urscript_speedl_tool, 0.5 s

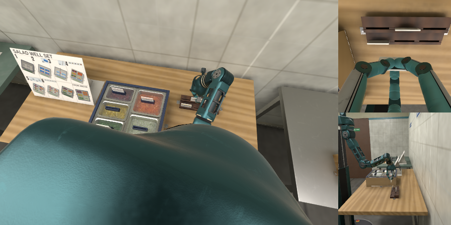R 155 695 397, 1 100 -1, 77 -1 -64, 2, tips 0 -8 151, 6 4 152, -10 6 153. Base. Camera 846, 0 91 41, 100 0 0

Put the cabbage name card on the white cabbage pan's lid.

speedl(in_tool([-0.175, -0.133, -0.035, -0.01, -0.02, -0.02]), a=5)
rq_move(255)
set_thumb([0.000, 0.000, 0.000])
set_index([0.000, 0.000, 0.000])
set_middle([0.000, 0.000, 0.000])
set_base([0.000, 0.000, 0.000])
